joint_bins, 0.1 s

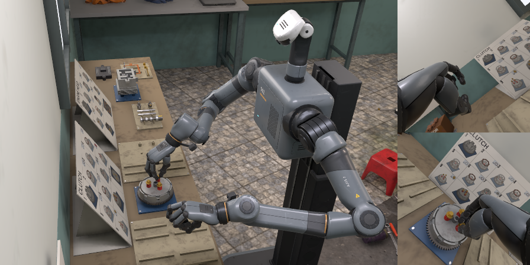R joints 23 39 -50 123 10 -79 57, 514 -63 93, 5 2 -100, 98 16 6, 4, tips 15 36 123, 24 54 125, 6 59 125, -13 41 62. L joints -24 56 -3 129 -6 -19 57, 529 306 198, 64 -12 -75, -74 14 -66, 13, tips 17 -26 108, 26 -67 110, 6 -44 75, -13 -40 67. Torso joints 710. Base. Camera 732 1221 1154, -23 -80 -55, -97 25 4

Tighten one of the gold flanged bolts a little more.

128 121 128 125 121 117 140 0 128 128 128 127 127 128 128 128 128 128 128 128 128 128 128 128 128 128 128 35 128 128 128 128 128 128 128 128 128 128 128 128 128 128 128 128
